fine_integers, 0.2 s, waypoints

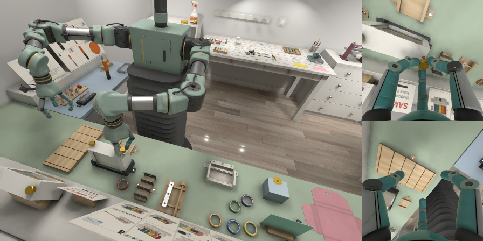R 473 -351 189, 4 -1 -100, -100 1 -4, 85, tips 0 -51 147, 44 25 147, -43 25 146. L 558 33 159, 0 0 -100, -78 62 0, 19, tips 0 19 147, 13 -8 146, -16 -10 147. Base. Camera 911 360 742, -71 -17 -68, -29 95 6
47339,-35086,18915,-21968,22148,-465,8464,0,-5058,14655,4364,2536,14689,-4330,2481,14630,55840,3313,15922,-13640,28287,45,1930,0,1908,14680,1333,-786,14625,-1550,-990,14671,0,0,0

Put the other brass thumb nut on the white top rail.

47337,-35049,18924,-21970,22146,-460,8464,0,-5079,14653,4360,2521,14697,-4296,2521,14633,55806,3403,14435,-13645,28289,54,446,0,861,14243,323,-280,14118,-226,-15,13882,3,16,1
